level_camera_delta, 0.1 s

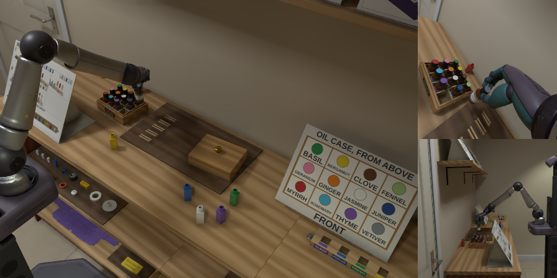R -275 1025 1451, 3 97 26, 8 -26 96, 14, tips 15 32 124, 23 61 125, 5 61 125, -10 42 56, -22 42 51. Base. Camera 1207, 1 67 74, 100 -2 0

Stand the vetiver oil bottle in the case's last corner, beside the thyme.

R438494504500488501486t502517495i499492497m501494498r500500501l500500500 B500500500
